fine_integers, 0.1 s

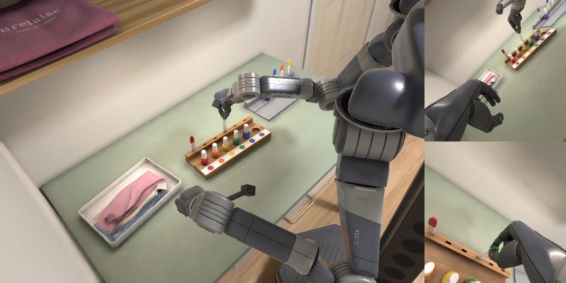R 568 -60 127, 8 -4 -100, 91 -41 10, 0, tips 15 38 124, 17 52 125, 6 45 63, -10 43 56, -22 42 51. L 394 349 158, 8 -4 -100, -86 50 -9, 21, tips 15 -28 124, 23 -65 125, 6 -65 125, -10 -40 66, -21 -39 59. Base. Camera 64 702 895, 43 -57 -70, -84 -53 -8
56773,-6017,12684,25691,16576,727,0,1491,3832,12393,1687,5219,12526,644,4478,6304,-1024,4348,5570,-2206,4181,5054,39368,34911,15758,-15483,26773,-1141,2143,1482,-2835,12393,2347,-6474,12522,615,-6483,12506,-978,-3996,6611,-2146,-3911,5939,0,0,0

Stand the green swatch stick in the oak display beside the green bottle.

56806,-6039,12693,25748,16482,706,0,1789,5834,11592,2038,3201,11553,644,4483,6300,-1051,4286,5596,-2143,4138,5083,39370,34921,15752,-15489,26779,-1136,2152,1456,-2845,12434,2362,-6554,12513,617,-6537,12502,-983,-3995,6622,-2088,-3938,5874,-4,0,2
